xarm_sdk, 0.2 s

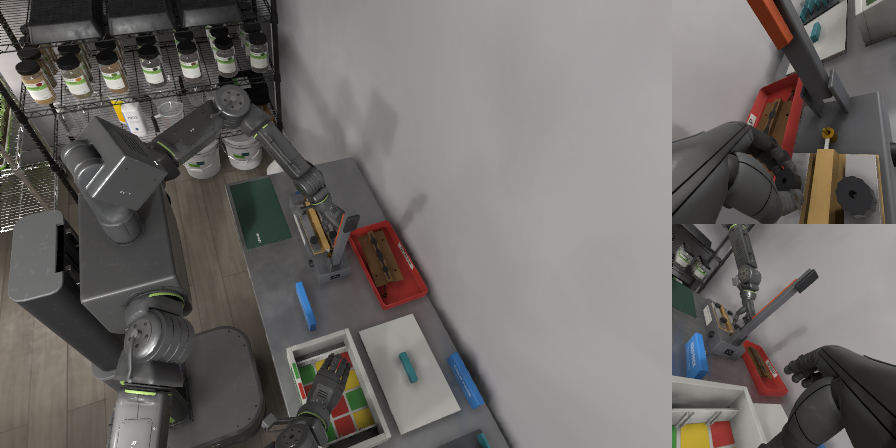R 365 -341 1041, 31 33 -89, 61 65 45, 81, tips 13 -11 103, 18 89 104, 3 89 105, -11 90 102, -24 88 86. L 547 89 934, -1 1 -100, -67 74 2, 16, tips 13 -26 104, 19 -54 105, 5 -55 105, -8 -34 48, -18 -34 44. Base. Camera 232 -575 1978, 26 54 -80, 93 -35 7
right.set_servo_cartesian([365.3, -340.8, 1041.1, 153.2, -0.1, 137.1])
right.set_gripper_position(850)
right.move_thumb(13.0, -10.7, 103.2)
right.move_index(18.2, 89.4, 104.1)
right.move_middle(3.1, 89.2, 105.4)
right.move_ring(-10.8, 90.3, 102.1)
right.move_little(-23.6, 87.6, 85.9)
left.set_servo_cartesian([547.0, 89.0, 933.8, 179.0, 0.1, -137.6])
left.set_gripper_position(173)
left.move_thumb(13.0, -25.7, 103.6)
left.move_index(19.3, -54.1, 104.9)
left.move_middle(5.3, -55.4, 104.6)
left.move_ring(-8.0, -34.2, 47.8)
left.move_little(-17.9, -33.7, 43.7)
base.move(0.0, 0.0, 0.0)

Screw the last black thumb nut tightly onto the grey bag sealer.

right.set_servo_cartesian([364.9, -340.5, 1041.4, 153.3, 0.0, 137.1])
right.move_thumb(13.1, -10.3, 103.6)
right.move_index(18.1, 89.4, 104.1)
right.move_middle(3.2, 89.4, 105.4)
right.move_ring(-10.8, 90.4, 102.1)
right.move_little(-23.5, 87.8, 86.0)
left.set_servo_cartesian([548.2, 90.2, 934.3, 179.4, 0.0, -159.1])
left.set_gripper_position(16)
left.move_thumb(14.6, -44.7, 96.2)
left.move_index(17.8, -43.0, 101.3)
left.move_middle(4.6, -46.0, 101.1)
left.move_ring(-8.1, -34.3, 47.5)
left.move_little(-17.6, -33.7, 43.7)
base.move(-0.1, 0.0, 0.0)
